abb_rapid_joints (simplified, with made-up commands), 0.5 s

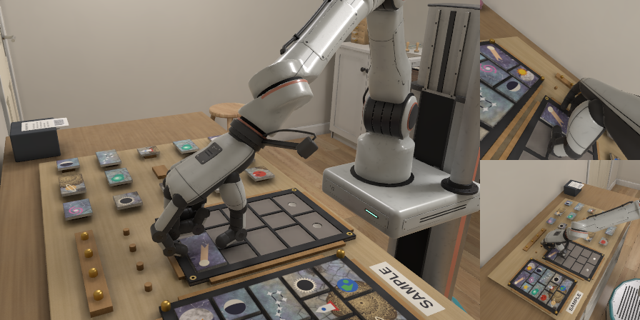R joints -26 20 96 -46 37 44, 699 254 25, 6 -2 -100, 100 -3 6, 28, tips 23 32 155, 23 101 157, 9 62 105, -14 58 93, -31 55 84. Torso joints 380. Base. Camera 910 820 442, -41 -82 -39, -89 45 0
MoveAbsJ [-26.1,20.4,96.3,-46.0,36.8,44.3], v10, fine, tool0;
g_MoveTo 27.8;
Set_thumb [23.4,32.1,155.1];
Set_index [23.2,100.7,156.8];
Set_middle [8.8,61.8,105.0];
Set_ring [-14.1,58.0,92.8];
Set_little [-30.7,55.2,84.4];
Set_torso [380.4];
Set_base [0.0,0.0,0.0];

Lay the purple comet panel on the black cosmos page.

MoveAbsJ [-25.9,21.1,95.4,-45.6,36.9,43.7], v10, fine, tool0;
g_MoveTo 28.0;
Set_thumb [23.5,31.7,155.1];
Set_index [23.0,100.6,156.8];
Set_middle [8.8,61.9,104.5];
Set_ring [-14.2,57.5,93.3];
Set_little [-30.4,55.4,84.0];
Set_base [-0.1,-0.2,0.0];
